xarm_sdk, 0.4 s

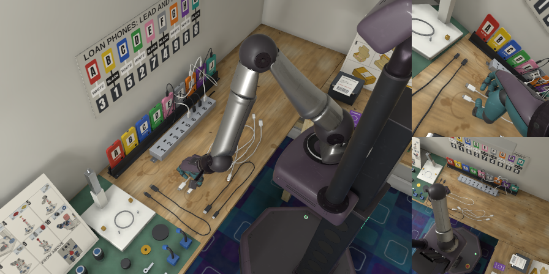R 375 310 53, 1 -3 -100, 99 11 0, 11, tips 18 28 107, 18 65 108, 6 44 74, -10 40 66, -21 39 59. Base. Camera -175 811 1168, 45 -47 -76, -72 -69 0
arm.set_servo_cartesian([374.5, 309.8, 53.1, 179.9, 1.6, 96.5])
arm.set_gripper_position(99)
arm.move_thumb(17.8, 28.4, 106.6)
arm.move_index(17.9, 65.4, 108.3)
arm.move_middle(5.8, 43.8, 73.9)
arm.move_ring(-9.8, 40.1, 66.1)
arm.move_little(-21.4, 39.1, 59.4)
base.move(0.0, 0.0, 0.0)

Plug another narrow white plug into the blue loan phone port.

arm.set_servo_cartesian([370.7, 314.1, 46.4, 179.9, 0.2, 95.3])
arm.move_thumb(17.5, 28.9, 107.1)
arm.move_index(17.9, 64.7, 108.1)
arm.move_middle(5.8, 43.8, 74.0)
arm.move_ring(-9.8, 40.4, 65.8)
arm.move_little(-21.6, 39.0, 59.4)
